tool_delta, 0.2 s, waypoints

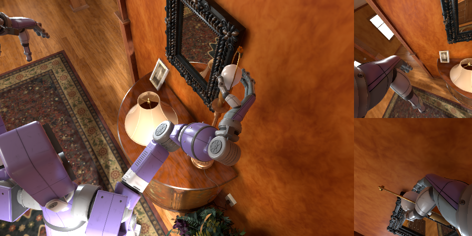R 181 542 458, -34 -26 90, 93 0 36, 58, tips 15 11 125, 21 83 125, 4 84 126, -13 82 122. L -474 611 638, 0 100 0, -20 0 -98, 96, tips 15 12 123, 21 -106 124, 4 -106 125, -13 -107 122. Camera 1246, 3 87 50, 100 -3 0

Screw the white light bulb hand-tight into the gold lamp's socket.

R500500501500500500498t500499500i500499500m500499500r500496500 L500500500
